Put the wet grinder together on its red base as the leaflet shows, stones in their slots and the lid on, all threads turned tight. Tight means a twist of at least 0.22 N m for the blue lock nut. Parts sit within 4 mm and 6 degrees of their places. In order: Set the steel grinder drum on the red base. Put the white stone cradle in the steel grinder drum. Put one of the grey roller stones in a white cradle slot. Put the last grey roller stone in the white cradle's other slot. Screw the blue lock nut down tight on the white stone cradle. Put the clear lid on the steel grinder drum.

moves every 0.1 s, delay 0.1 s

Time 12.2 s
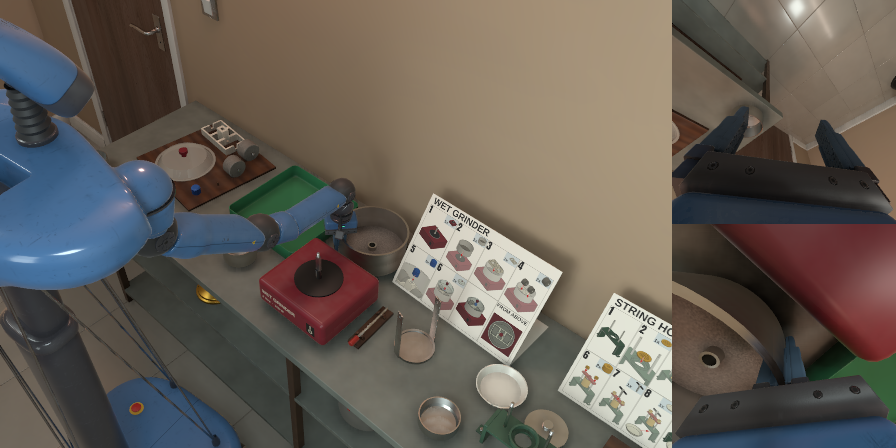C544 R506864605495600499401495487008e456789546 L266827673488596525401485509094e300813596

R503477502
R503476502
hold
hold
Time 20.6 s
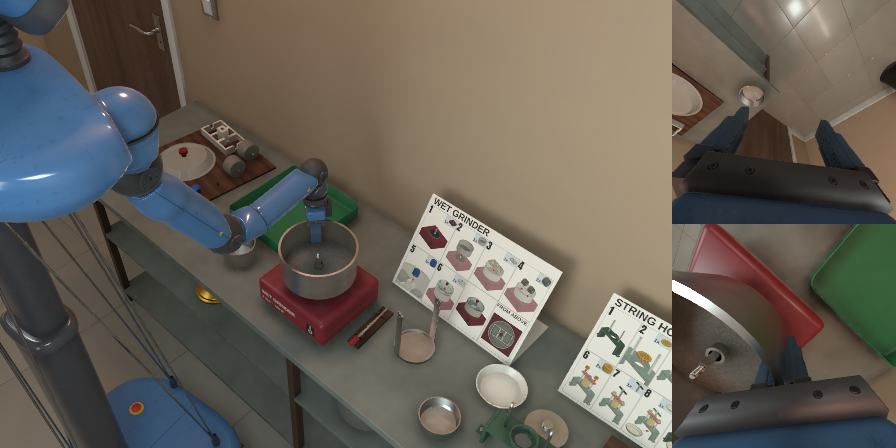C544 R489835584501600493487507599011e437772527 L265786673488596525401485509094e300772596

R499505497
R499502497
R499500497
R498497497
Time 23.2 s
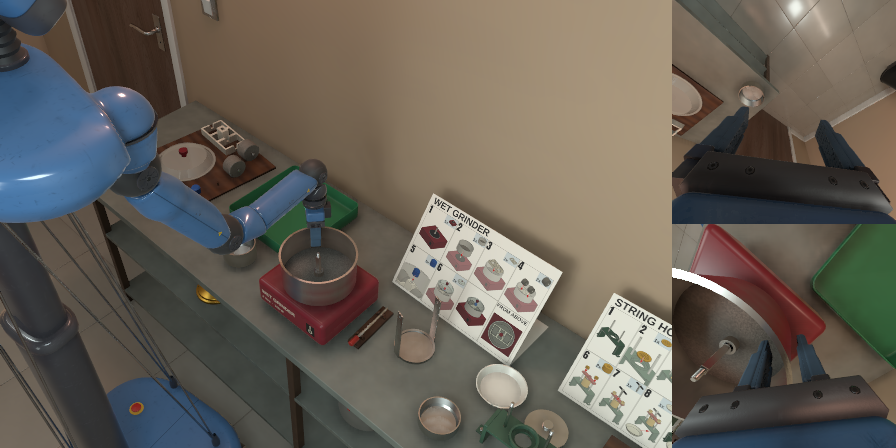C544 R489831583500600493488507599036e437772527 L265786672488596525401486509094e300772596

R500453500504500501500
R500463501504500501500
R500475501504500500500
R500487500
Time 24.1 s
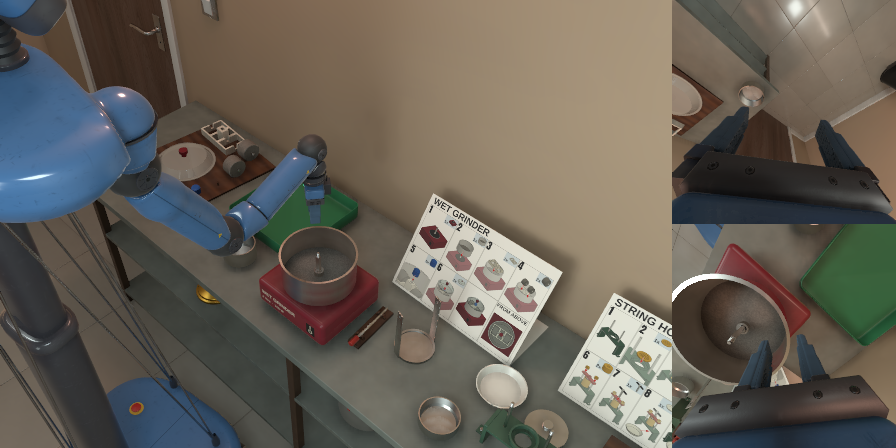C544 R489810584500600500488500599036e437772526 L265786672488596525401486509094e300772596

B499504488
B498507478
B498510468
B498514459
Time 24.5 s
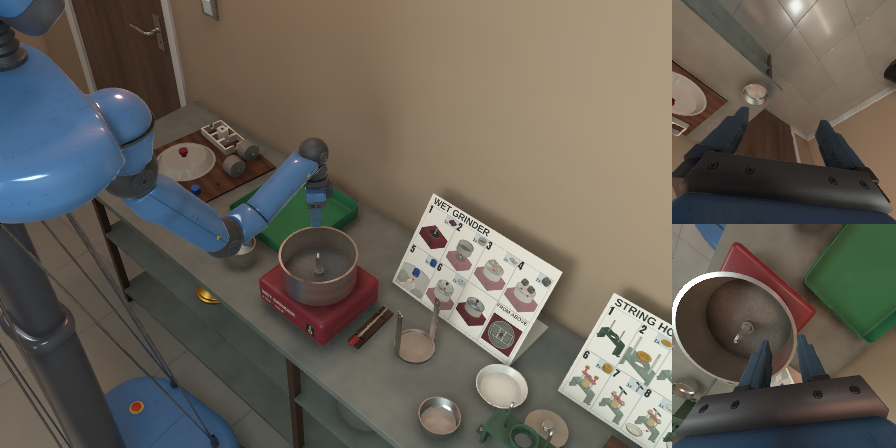C544 R490810579500600500491500600036e436772523 L270785676489596526402486512094e302772599

B498517451
B497519443
B497520436
B497522431
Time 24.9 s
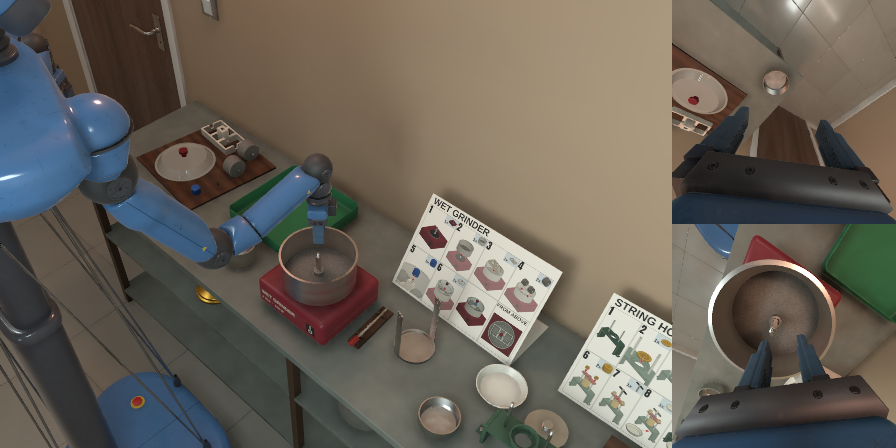C544 R493810561500600500506500600036e432772514 L289786690493596527405486527094e310772609

B497524427
B496525424
B496525423
B497525423
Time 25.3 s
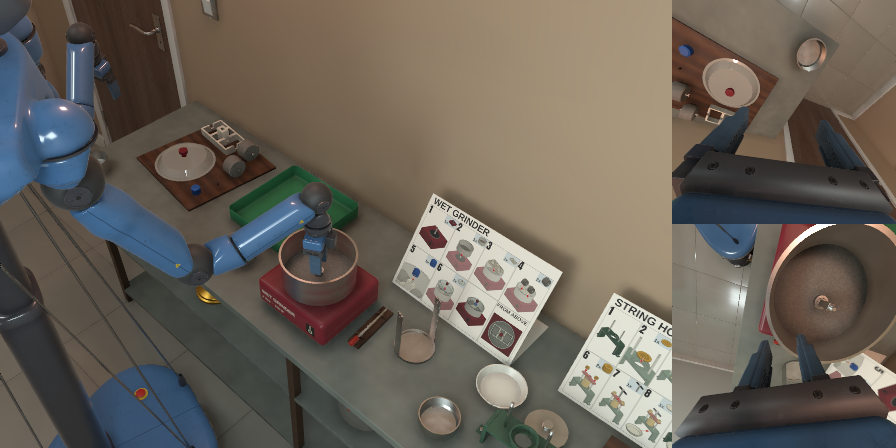C544 R492810529500600500531500595036e419772498 L328786706500596528415486550094e329772623

B497524424
B497523427
B497522432
B497521437
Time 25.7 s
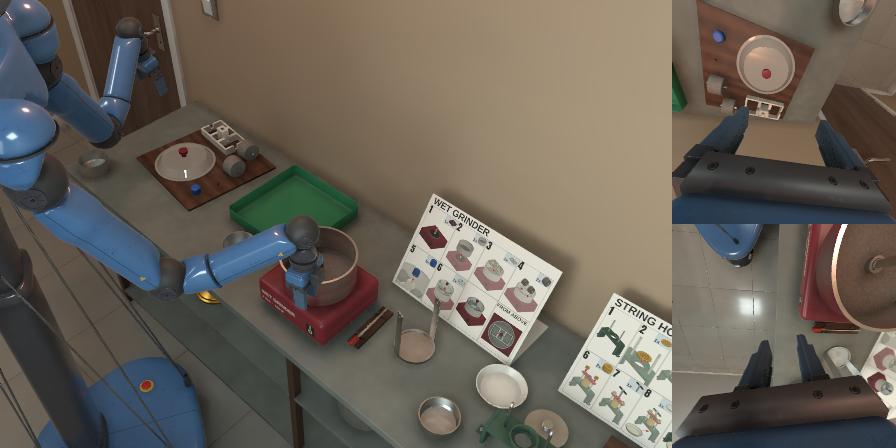C544 R485810505500600500550500587036e409772490 L360786712506596527427486567094e343772630

B497518444
B498515452
B498513461
B498510469
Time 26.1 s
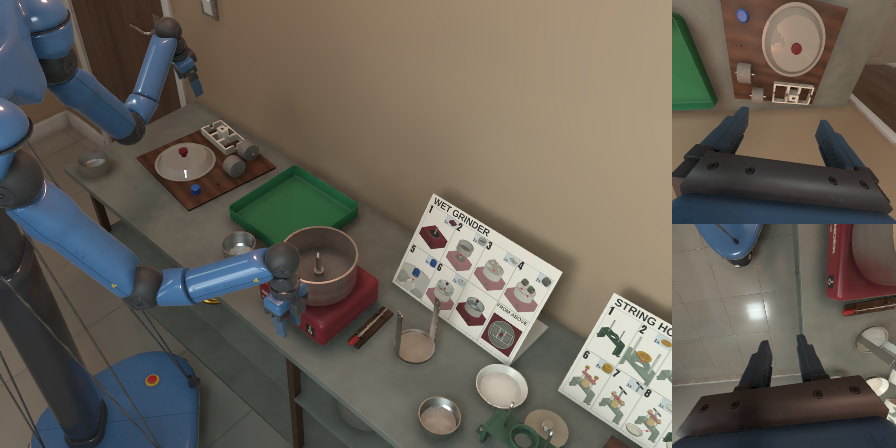C544 R475810486500600500565500576036e398772485 L389786711510596526440486579094e357772633

B499506479
B499503490
hold
hold
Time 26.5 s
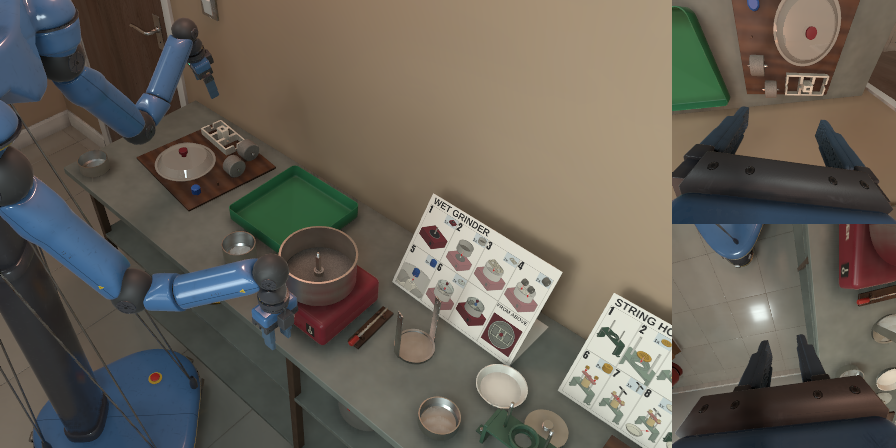C544 R471810479500600500570500572036e393772483 L400786709512596525445485583094e363772634

hold
hold
hold
L500504507500500499468
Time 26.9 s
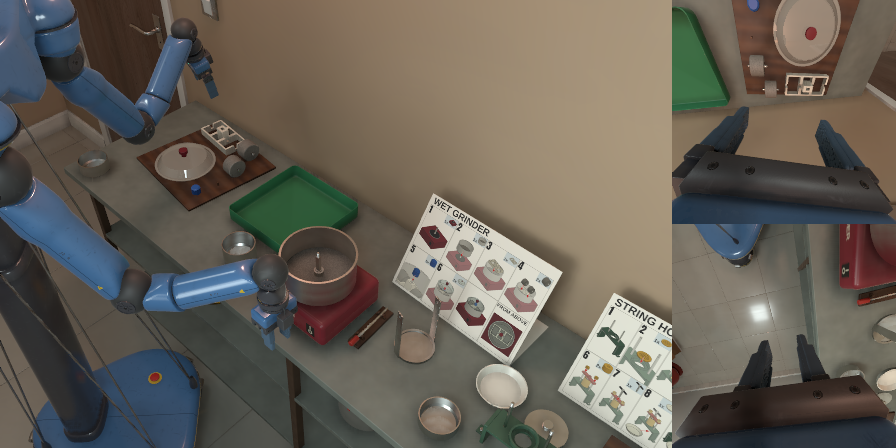C544 R471810479500600500570500572036e393772483 L400786709512596525445486582094e363772634

L499508514500499497500
L497513524501498494500
L496518533501498493500
L495522539501497492500
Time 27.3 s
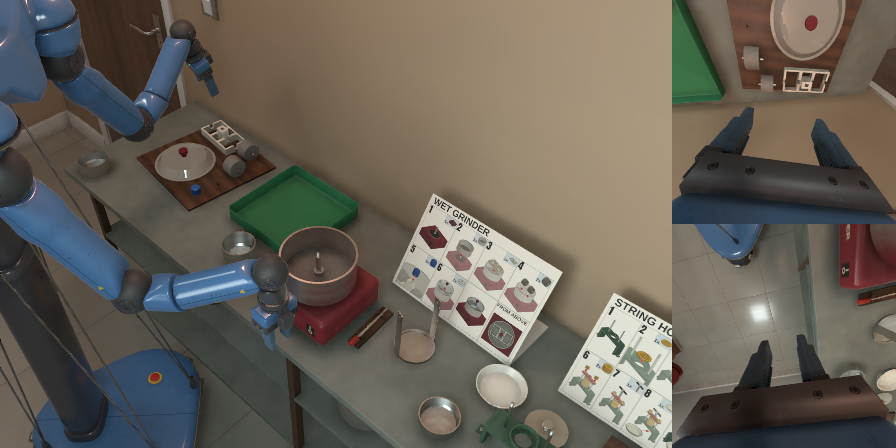C544 R471810479500600500570500572036e393772483 L399791719519595526443489581067e361770638

L495523542502497491500
L496523543503497491500
L496523542503497491500
L496525541502497491500
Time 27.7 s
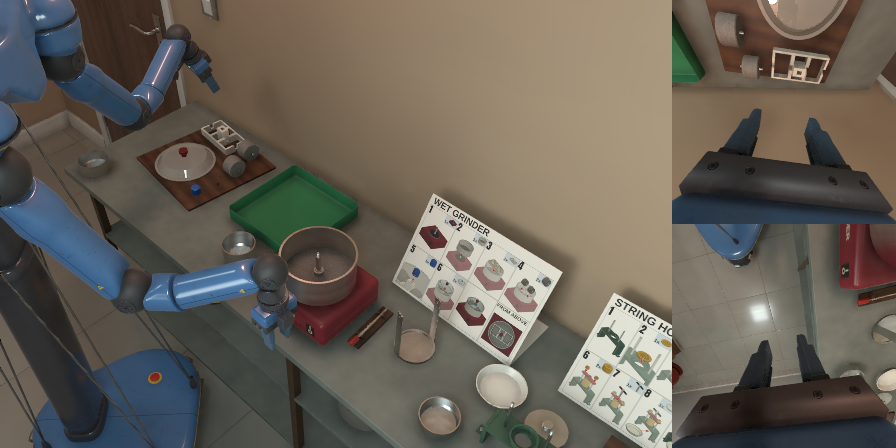C544 R471810479500600500570500572036e393772483 L397801736528592529438495579062e358767644

L496527538502497491500
L496529529502498494500
L497530518502499496500
L499524508
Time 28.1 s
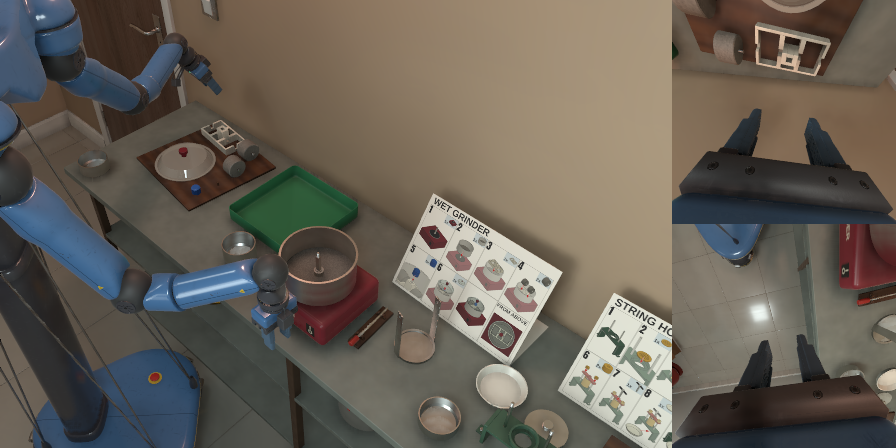C544 R471810479500600500570500572036e393772483 L396813751537587531435500576062e356760653

L500516502
L500507500
hold
hold
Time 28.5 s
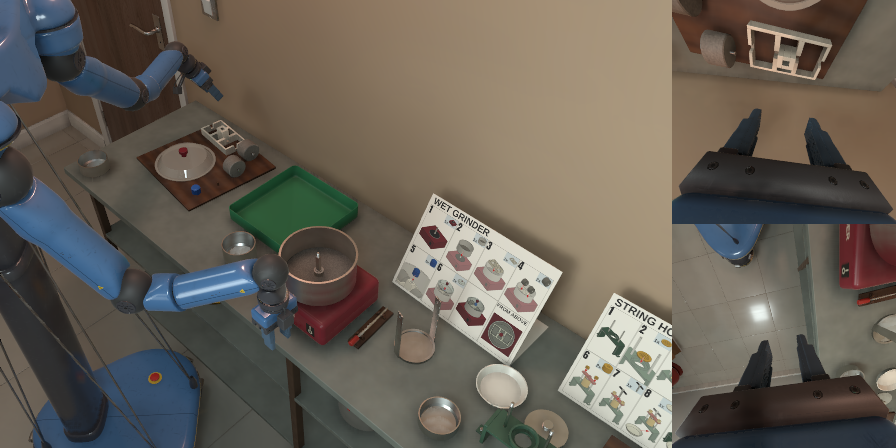C544 R471810479500600500570500572036e393772483 L396819752538587532435500576062e356758656

hold
L500501500
R500504500e500504500 L500504500e500504499
R500510500e500511500 L500510500e500511499
R500517500e500518500 L500517499e500518499
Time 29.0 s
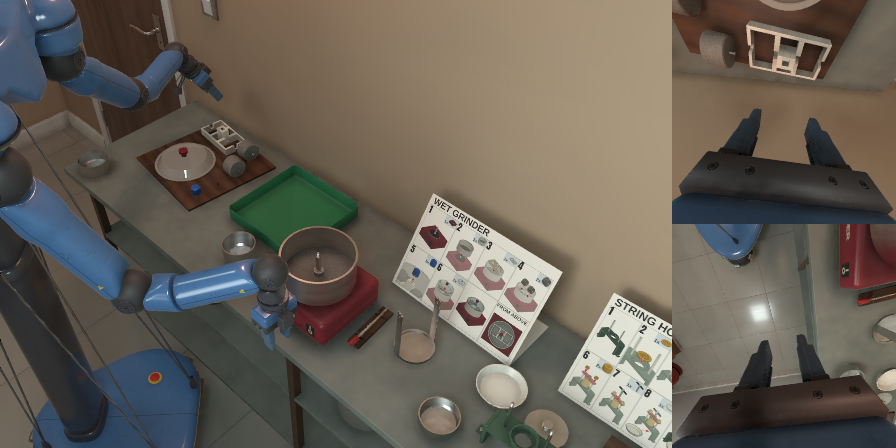C544 R471812479500600500570500572036e393774483 L396821752538587532435500576062e356760655

R500522500e499521500 L500522500e500520500
R500527500e498522500 L500527500e501520501
R500524500e499521500 L500524500e500520500
R500520500e500520500 L500519500e500520500
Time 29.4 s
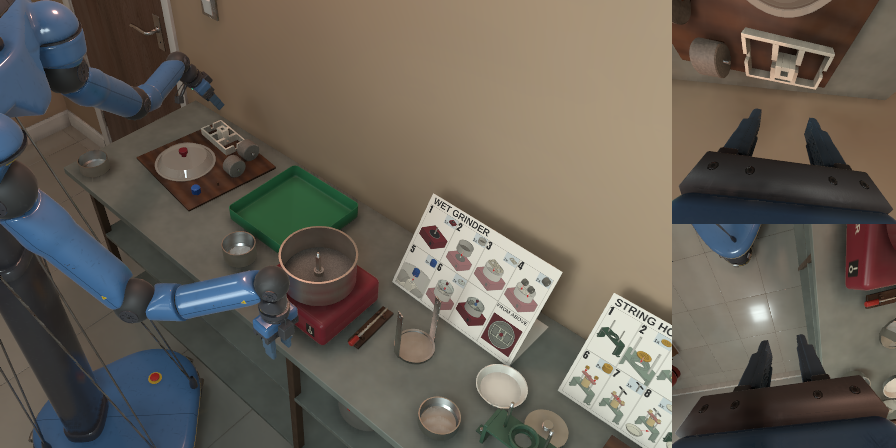C544 R471823479500600500570500572036e393784483 L396832752538587532435500576062e356769656

R500518500e500520500 L500517500e500520500
R499519500e500520500 L500519500e500520500
R500520500e500520500 L500520500e500520500
R500519500e500520500 L500519500e500520500
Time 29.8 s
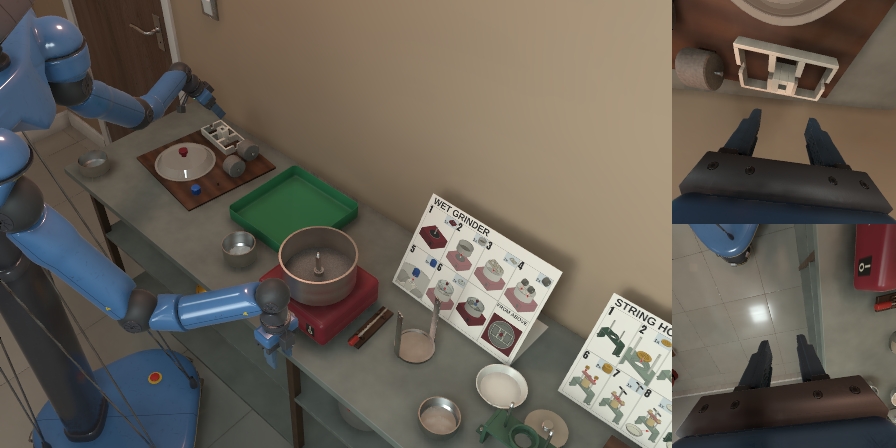C544 R470830479500600500570500572036e393790483 L396839752538587532435500576062e356776656

R500518500e500520500 L500519500e500521499
R500517499e501520500 L500517500e500521499
R500513499e501519500 L500513500e500521499
R500506500 L500506500
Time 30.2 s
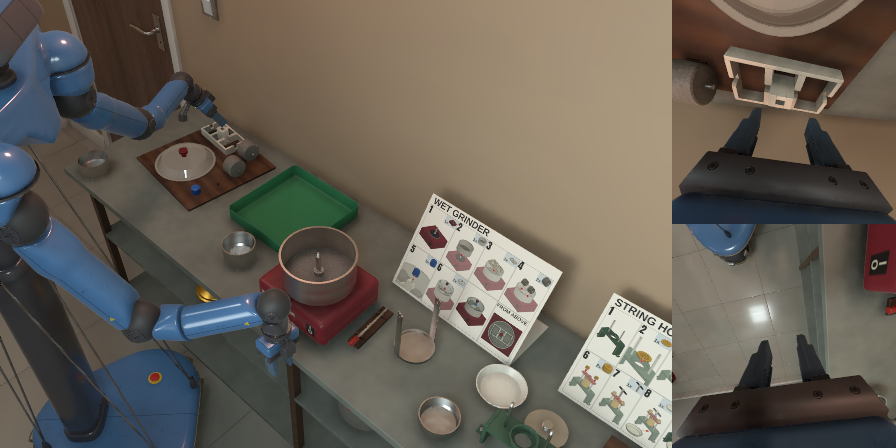C544 R471839479500600500570500572036e393799483 L396848752538587532435500576062e356785656

hold
hold
hold
hold
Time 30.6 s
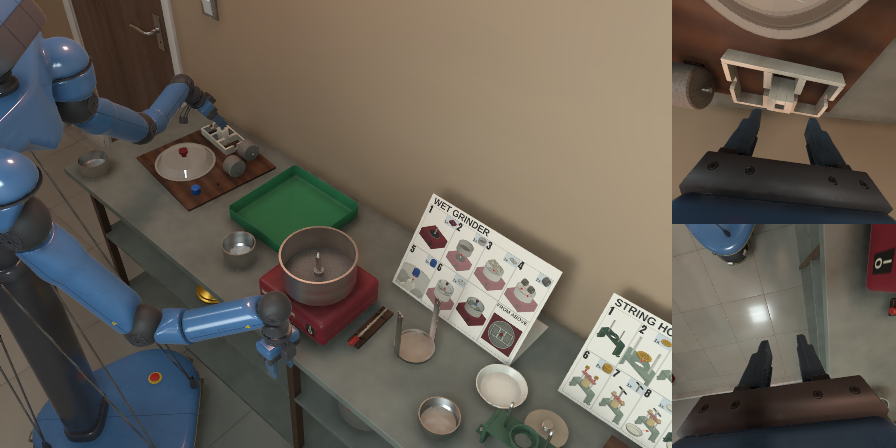C544 R471840479500600500570500572036e393802483 L396849752538587532435500576062e356788655

L502506498
L504512497
L505518497
L504520498
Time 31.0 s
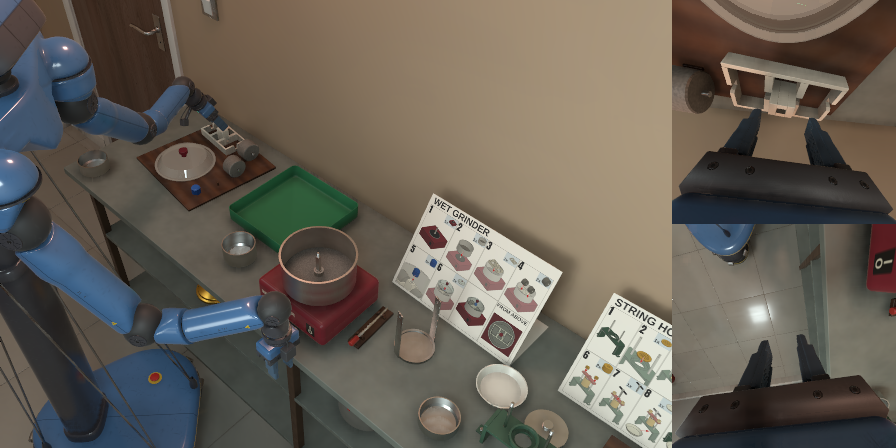C544 R471840479500600500570500572036e393802483 L397853751538587532435500576062e357787656

L502517499
L500512500500501500460
L500507500500500500460
L499502500500500500460
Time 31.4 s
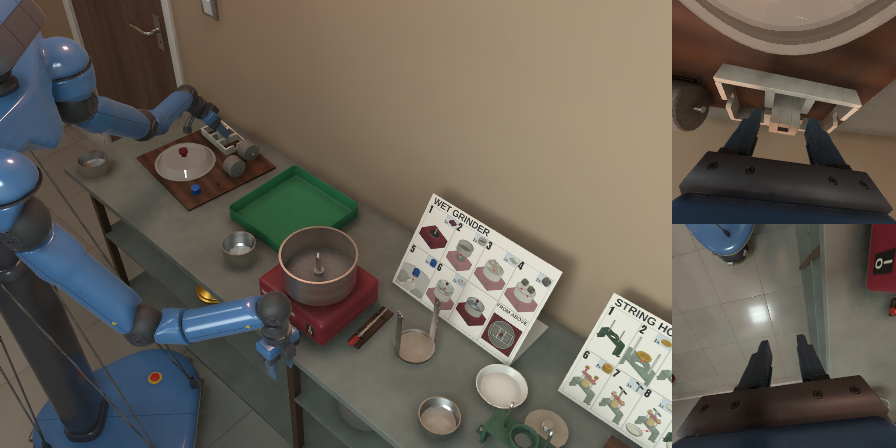C544 R471840479500600500570500572036e393802483 L398860751538587532436500577062e358786657

hold
L500499500500500500460
L500500500500500500460
hold
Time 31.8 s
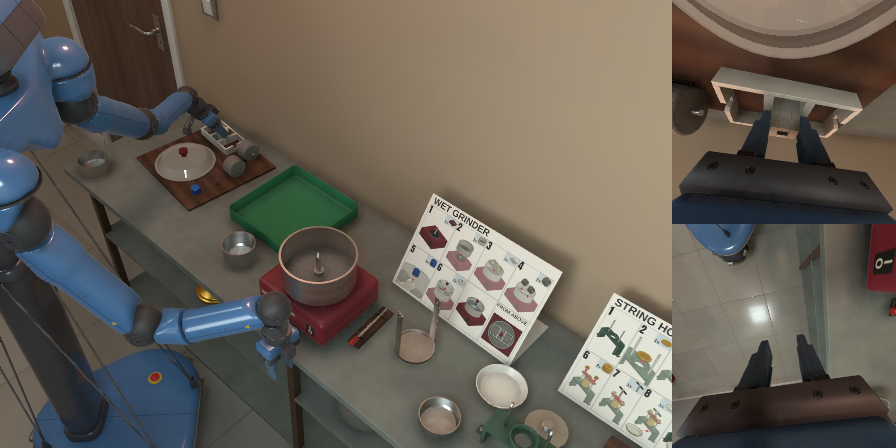C544 R471840479500600500570500572036e393802483 L398860751538587532436500577038e358785658

hold
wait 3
L500491500
L500480499
L503466495
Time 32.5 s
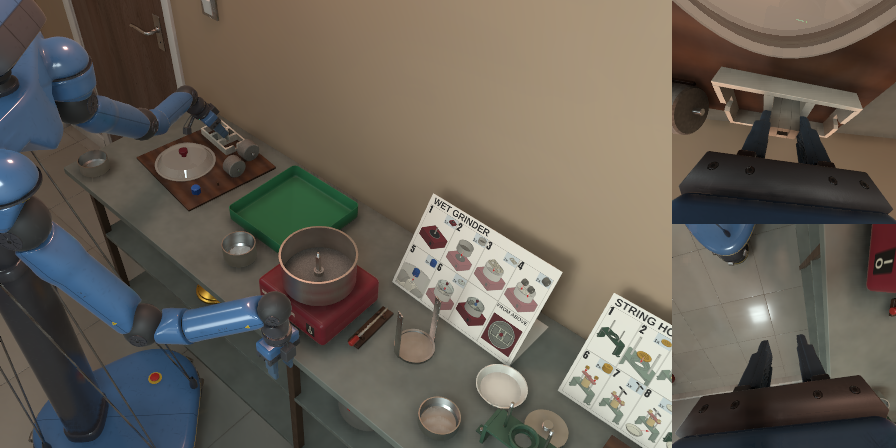C544 R471840479500600500570500572036e393802483 L398858751538587532436500577037e357787656

L506456488
L510455478
L516462468500499500500
L521473460
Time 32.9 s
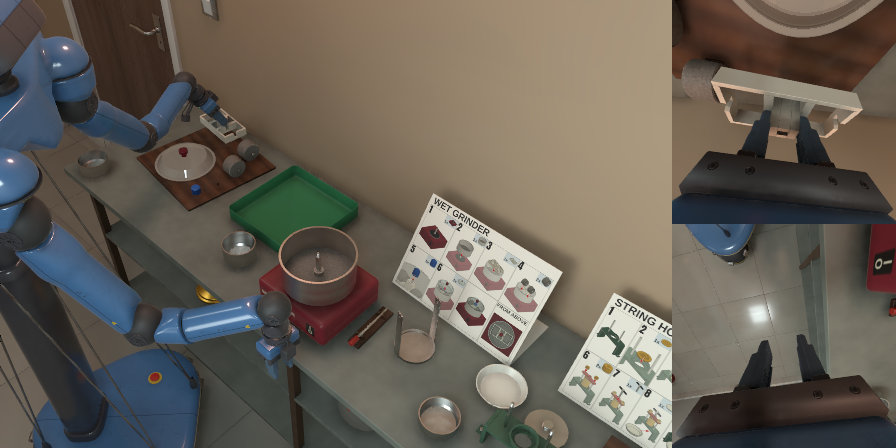C544 R471840479500600500570500572036e393802483 L400842745538587532436500576037e357793649

L523482456
L524488453500499499500
L524490452
L524490452
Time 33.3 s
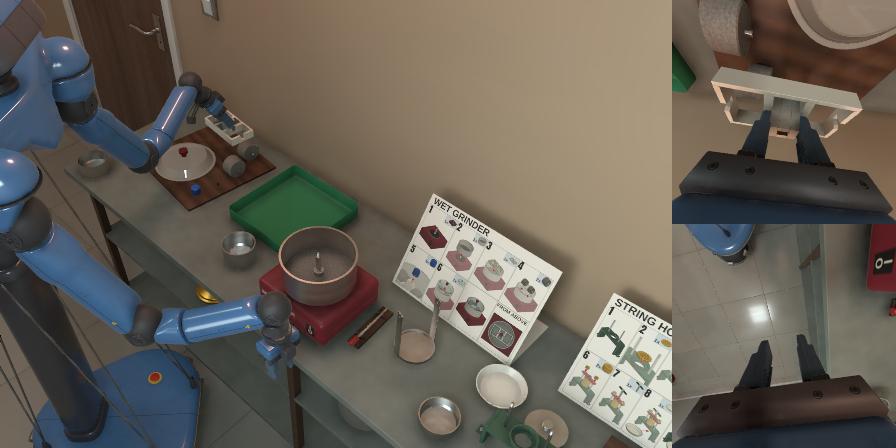C544 R471840479500600500570500572036e393802483 L411832724537587533434500575037e359804632

L524490452500500500500
L525491451500499500500
L525491451
L524490452499499500500
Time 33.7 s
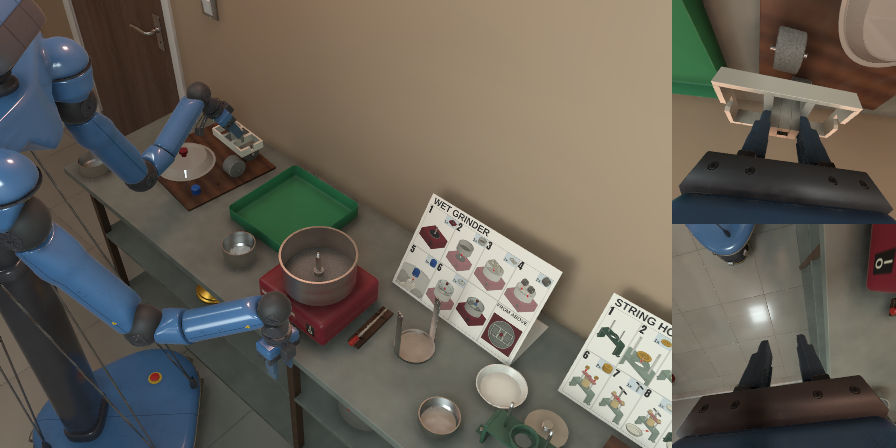C544 R471840479500600500570500572036e393802483 L422828702537587534433499574037e360808619

L524490452
L524490452
L524490452500500499500
L524490452500499499500
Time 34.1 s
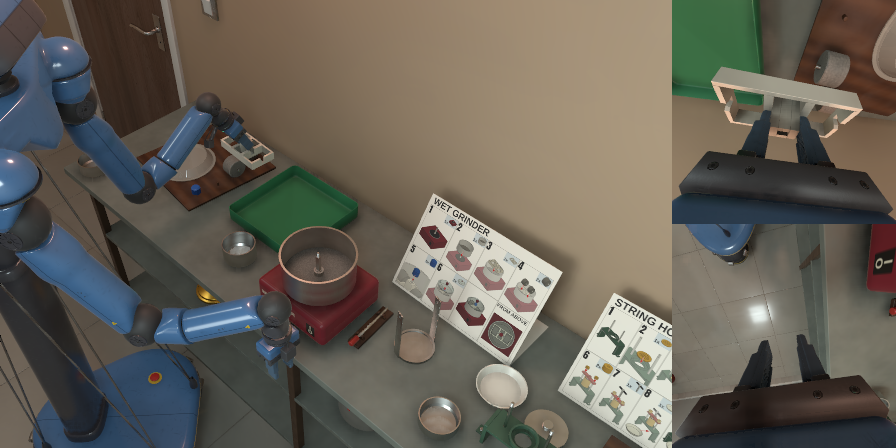C544 R471840479500600500570500572036e393802483 L431825684536587534432500573037e361810612

L524491452
L524490453
L523490453500499500500
L523490453
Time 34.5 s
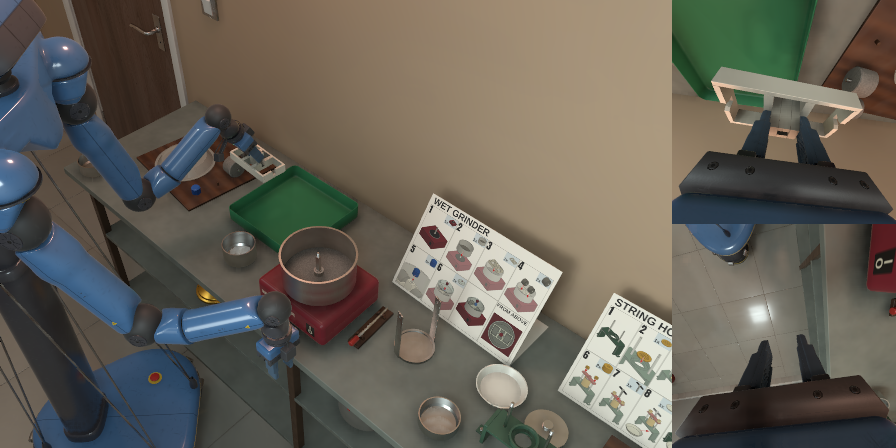C544 R471840479500600500570500572036e393802483 L443820660536587535431500572037e363811604

L524490453
L524490453499500500500
L523490452499499500500
L523490452
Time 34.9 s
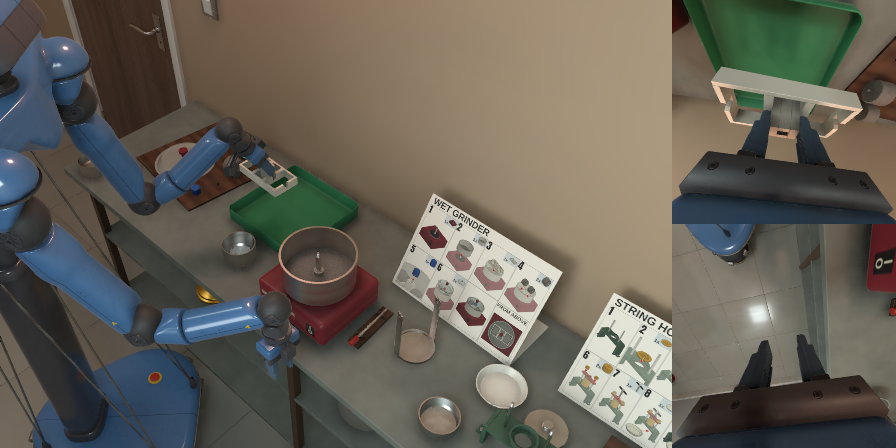C544 R471840479500600500570500572036e393802483 L454816639535587535430500571037e370809600

L524490453
L523490453500499500500
L523489453
L523489453
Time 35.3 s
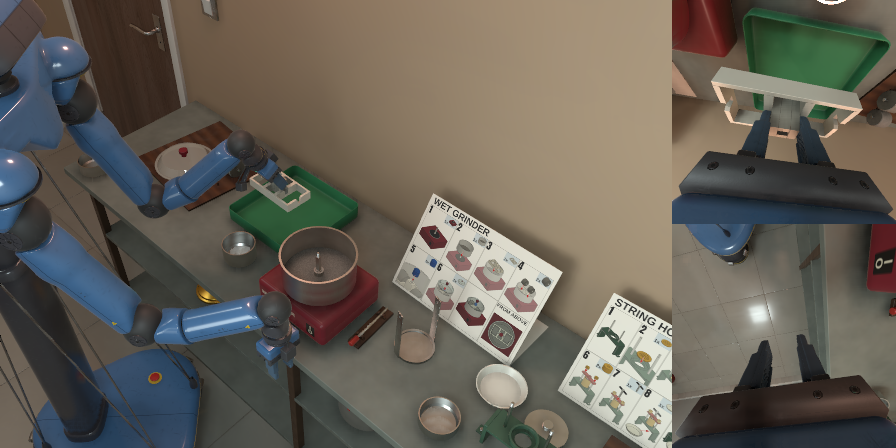C544 R471840479500600500570500572036e393802483 L464812617535587536429499570037e380806593

L523490453499499499500
L523490452
L523490453
L523490453500500500500
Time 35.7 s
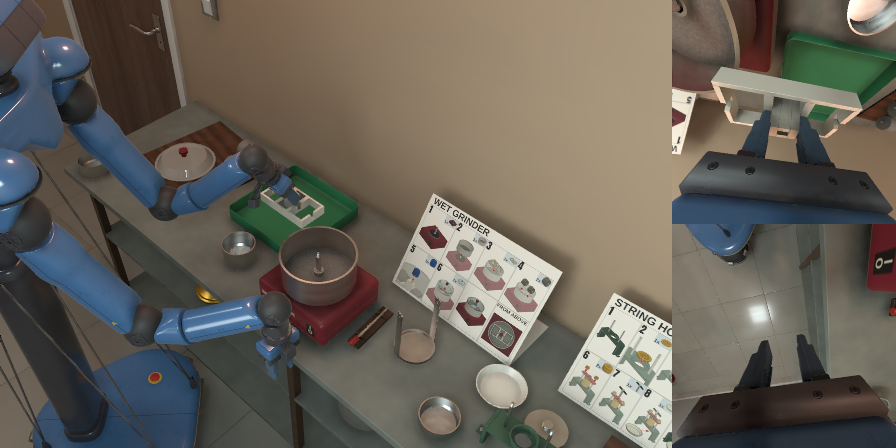C544 R471840479500600500570500572036e393802483 L475807596535587536428500569037e390800584

L523489453500499500500
L523489452
L523490453
L521494456500499499500
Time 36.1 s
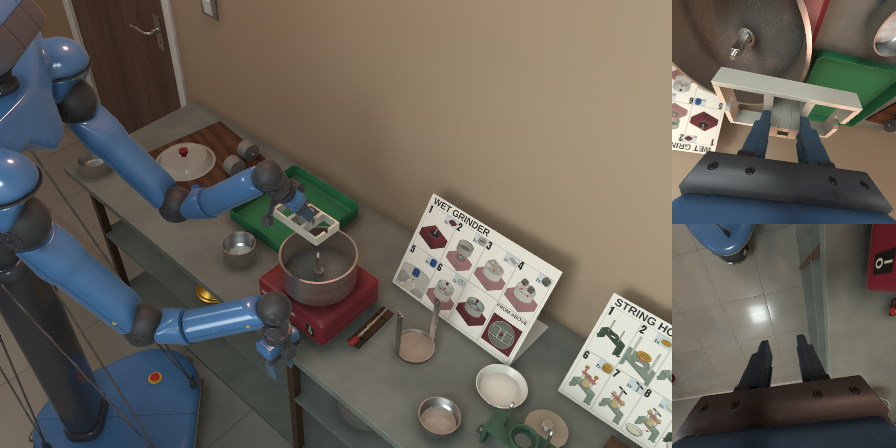C544 R471840479500600500570500572036e393802483 L484804578534587536427500568037e398793576

L519499461
L513509472
L507517484
L503518494
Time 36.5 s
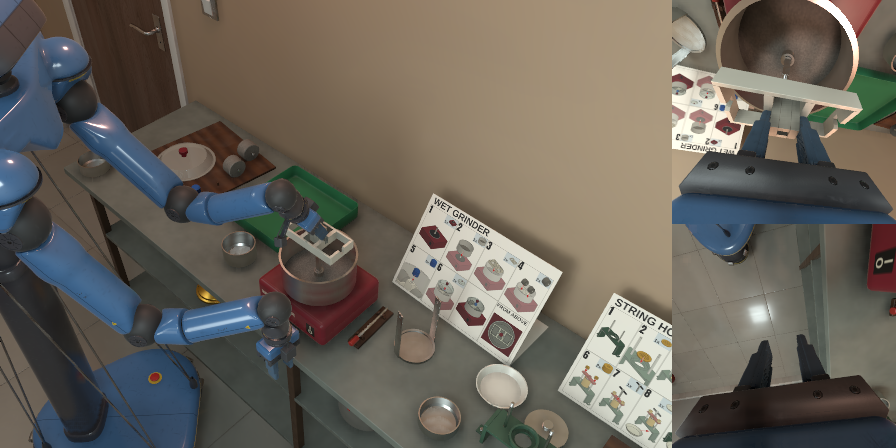C544 R471840479500600500570500572036e393802483 L492804560534587537426500567037e404784567

L501513499
L499506501
hold
hold
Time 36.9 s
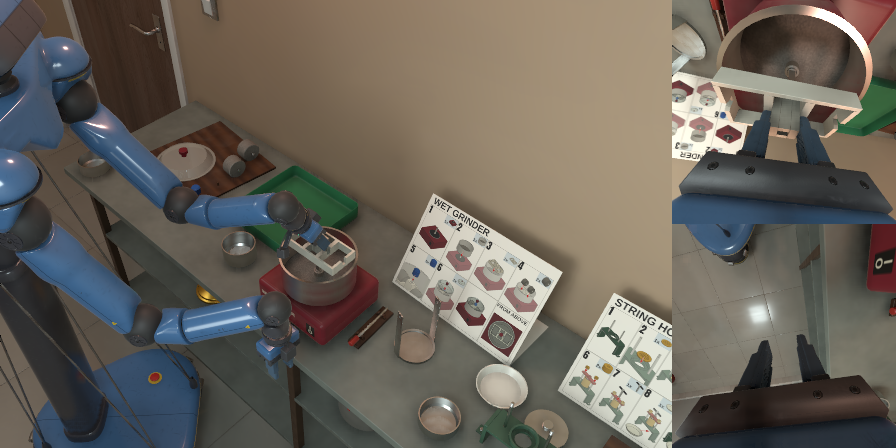C544 R471840479500600500570500572036e393802483 L493810559534587537426500568037e403785567

hold
L500499500
hold
L498501499
L496504498
L495507498
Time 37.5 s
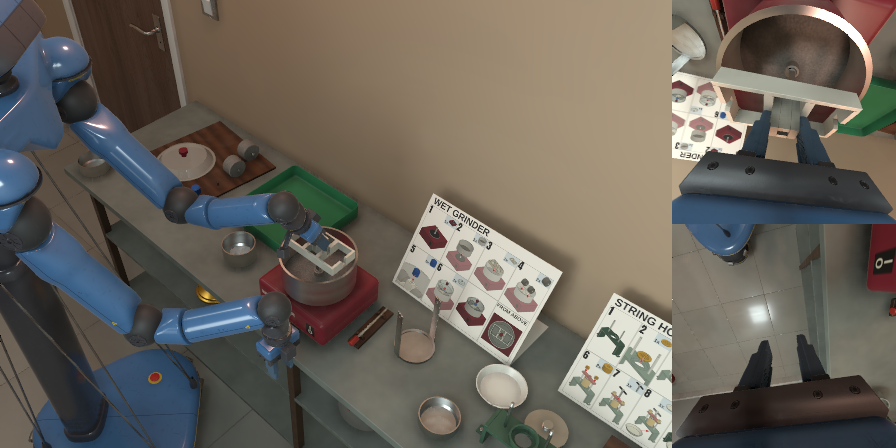C544 R471840479500600500570500572036e393802483 L493811559534587537426500568037e403786567

L497509499500501500500
L499511499
L500512500
L500514500
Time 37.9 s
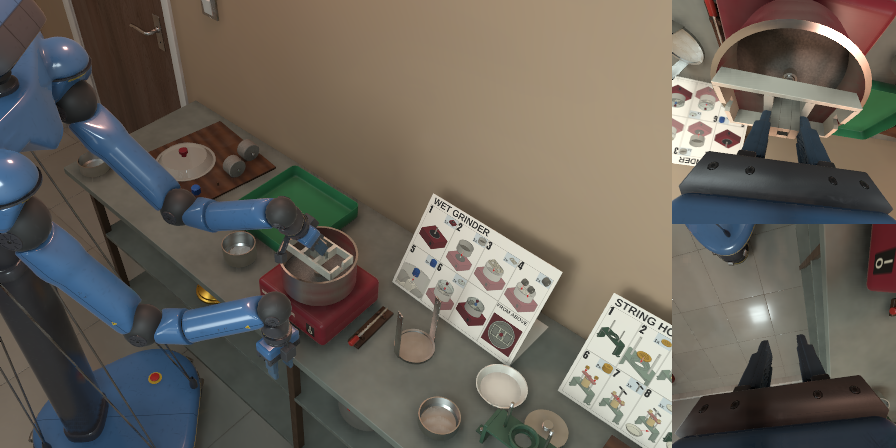C544 R471840479500600500570500572036e393802483 L492816558534587536427500568037e401787567

L500518499
L500520499
L500518499
L500515499
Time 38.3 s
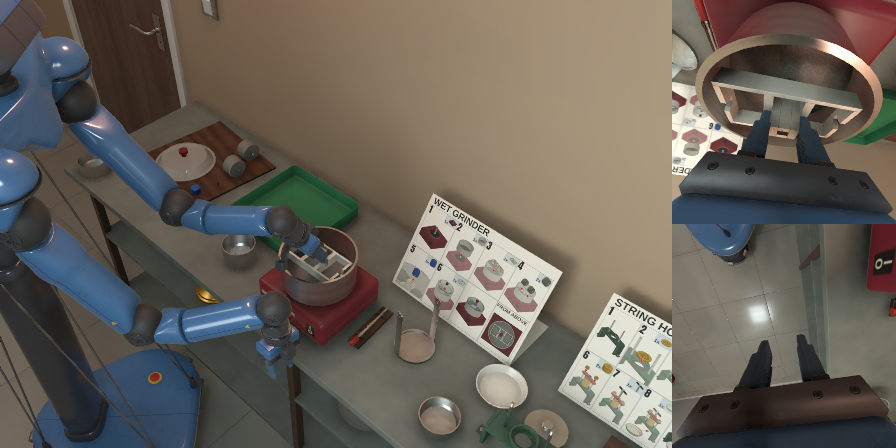C544 R471840479500600500570500572036e393802483 L492823558534587537427500568037e400789568

L500511499
L500506499
hold
hold
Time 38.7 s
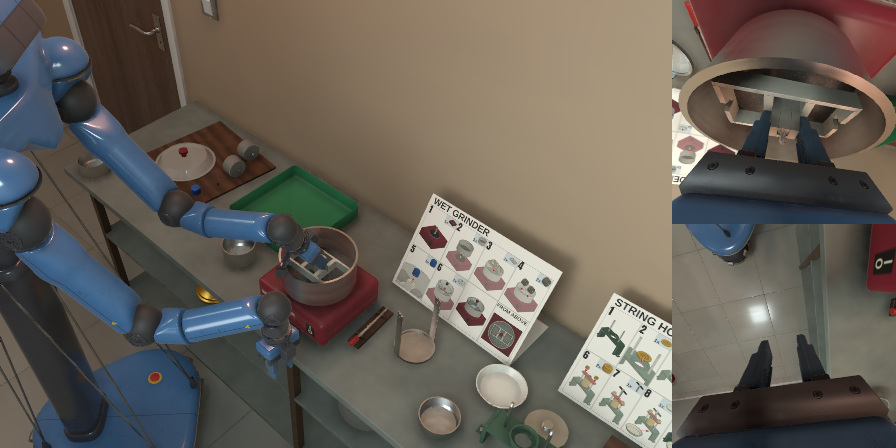C544 R471840479500600500570500572036e393802483 L492828558534587536427500568037e399790568

L501500500500500500517
hold
hold
hold
L500500500
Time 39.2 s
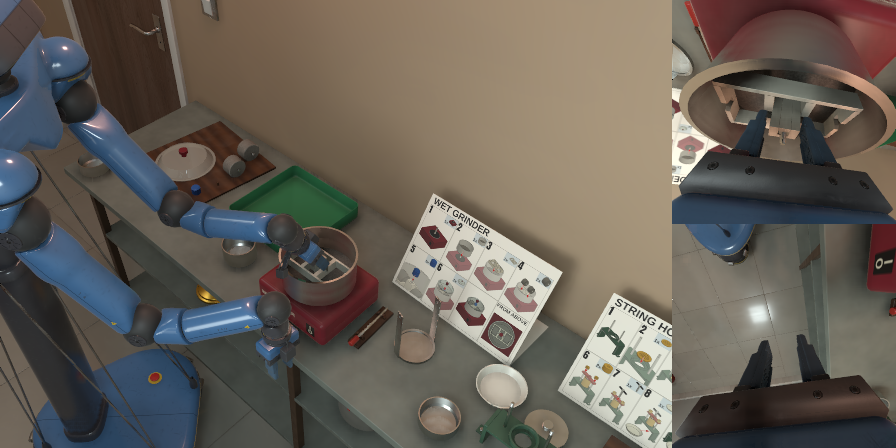C544 R471840479500600500570500572036e393802483 L492828558534587536427500568054e399789568

hold
L499498500
L499491500
L499482501
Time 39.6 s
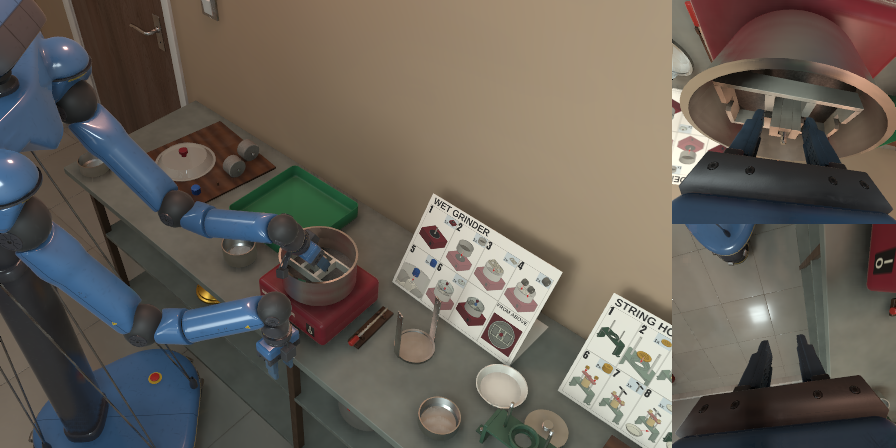C544 R471840479500600500570500572036e393802483 L492828558534587537427500568054e399789568

L496471507
L492466515499500501514
L485475527498501502500
L479487539498501502500
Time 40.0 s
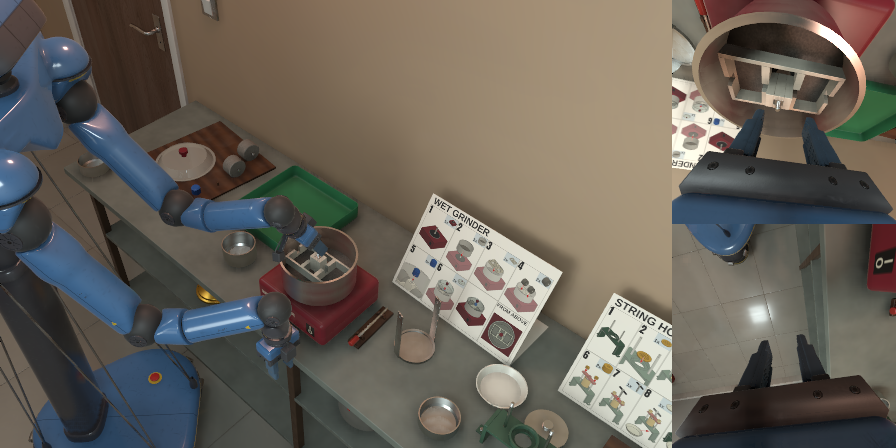C544 R471840479500600500570500572036e393802483 L488814565534588535427501569054e399791571

L476498545498501503500
L475505545498501503500
L475508545498500503500
L475508545498500503500
